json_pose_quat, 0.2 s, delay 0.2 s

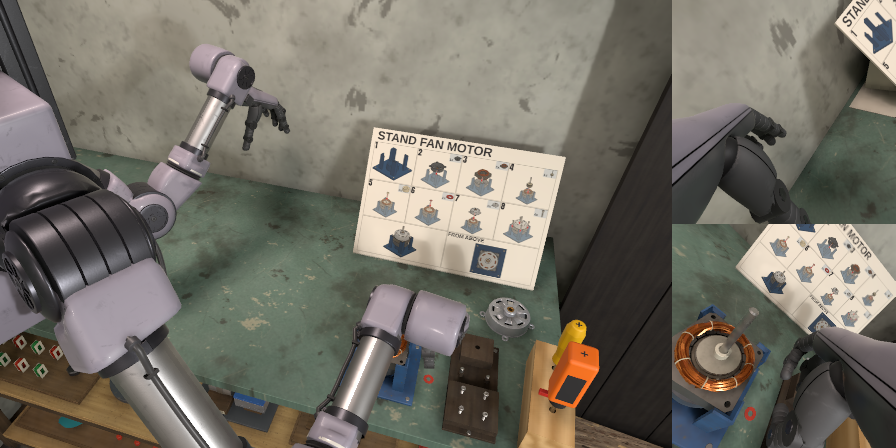R 457 -398 90, 4 -9 -100, 91 41 0, 16, tips 15 25 108, 23 68 110, 5 43 74, -11 40 66, -27 38 59. L 597 177 236, 0 0 -100, -100 0 0, 96, tips 15 12 123, 26 -105 124, 5 -106 125, -16 -106 122, -40 -102 103. Base. Camera -51 -602 810, 58 50 -64, 66 -75 2
{"right": {"position": [0.457, -0.398, 0.090], "rotation": [0.041, 0.545, 0.837, -0.027], "gripper": 0.016, "thumb": [0.015, 0.025, 0.108], "index": [0.023, 0.068, 0.110], "middle": [0.005, 0.043, 0.074], "ring": [-0.011, 0.040, 0.066], "little": [-0.027, 0.038, 0.059]}, "left": {"position": [0.597, 0.177, 0.236], "rotation": [0.000, 0.707, -0.707, 0.000], "gripper": 0.096, "thumb": [0.015, 0.012, 0.123], "index": [0.026, -0.105, 0.124], "middle": [0.005, -0.106, 0.125], "ring": [-0.016, -0.106, 0.122], "little": [-0.040, -0.102, 0.103]}, "base": [0.000, 0.000, 0.000]}

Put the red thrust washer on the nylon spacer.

{"right": {"position": [0.461, -0.410, 0.028], "rotation": [0.030, 0.588, 0.808, -0.022], "gripper": 0.015, "thumb": [0.015, 0.025, 0.109], "middle": [0.005, 0.043, 0.075]}}
